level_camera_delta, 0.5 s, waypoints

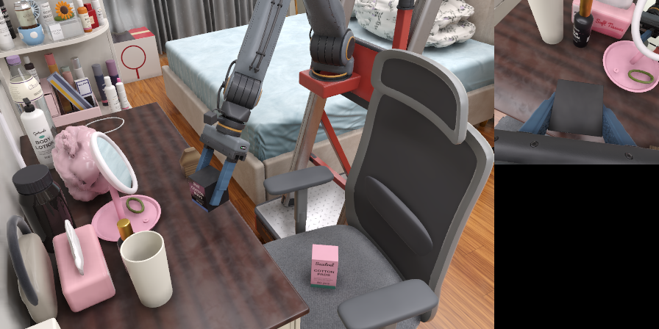R -144 644 803, -40 84 -37, -67 1 74, 68. Camera 1502, -3 57 82, 100 6 0

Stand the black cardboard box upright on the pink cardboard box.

R587494503499482496494
